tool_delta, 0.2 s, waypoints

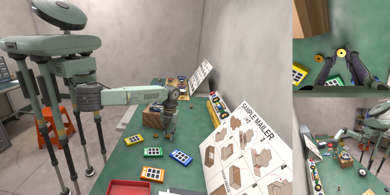R 111 511 671, 0 100 0, 92 0 -39, 24. Base. Camera 533, -1 40 92, 100 2 0

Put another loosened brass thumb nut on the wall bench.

R500500501500500500512
